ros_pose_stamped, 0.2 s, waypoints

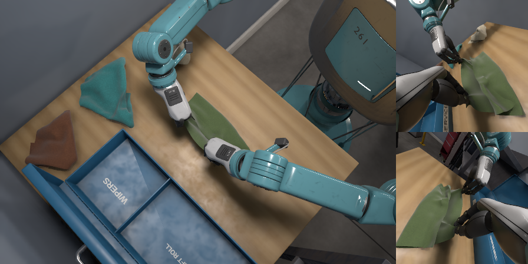R 577 -164 938, 0 -1 -100, 20 98 -1, 0, tips 15 43 125, 24 53 126, 4 43 124. L 558 -13 938, -1 1 -100, -39 92 1, 0, tips 13 -40 125, 17 -51 125, 4 -44 124. Base. Camera 713 104 1773, -17 -24 -96, -82 57 1
right_pose: {position: {x: 0.5767, y: -0.1642, z: 0.9383}, orientation: {x: -0.100, y: -0.995, z: 0.007, w: 0.001}}
right_gripper: {position: 0.0000}
right_thumb: {thumb_x: 0.0153, thumb_y: 0.0425, thumb_z: 0.1246}
right_index: {index_x: 0.0239, index_y: 0.0528, index_z: 0.1265}
right_middle: {middle_x: 0.0039, middle_y: 0.0431, middle_z: 0.1236}
left_pose: {position: {x: 0.5576, y: -0.0131, z: 0.9384}, orientation: {x: 0.196, y: -0.980, z: -0.007, w: 0.002}}
left_gripper: {position: 0.0000}
left_thumb: {thumb_x: 0.0126, thumb_y: -0.0398, thumb_z: 0.1253}
left_index: {index_x: 0.0172, index_y: -0.0508, index_z: 0.1255}
left_middle: {middle_x: 0.0040, middle_y: -0.0442, middle_z: 0.1241}
base: {forward: 0.0000, left: 0.0000, turn_left: 0.000}

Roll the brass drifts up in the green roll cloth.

right_pose: {position: {x: 0.5739, y: -0.1648, z: 0.9433}, orientation: {x: -0.100, y: -0.995, z: 0.006, w: 0.001}}
right_thumb: {thumb_x: 0.0176, thumb_y: 0.0617, thumb_z: 0.1166}
right_index: {index_x: 0.0199, index_y: 0.0373, index_z: 0.1202}
right_middle: {middle_x: 0.0044, middle_y: 0.0404, middle_z: 0.1220}
left_pose: {position: {x: 0.5540, y: -0.0130, z: 0.9434}, orientation: {x: 0.196, y: -0.981, z: -0.007, w: 0.002}}
left_gripper: {position: 0.0001}
left_thumb: {thumb_x: 0.0166, thumb_y: -0.0623, thumb_z: 0.1166}
left_index: {index_x: 0.0193, index_y: -0.0360, index_z: 0.1199}
left_middle: {middle_x: 0.0047, middle_y: -0.0402, middle_z: 0.1218}
base: {forward: -0.0001, left: -0.0001, turn_left: 0.000}
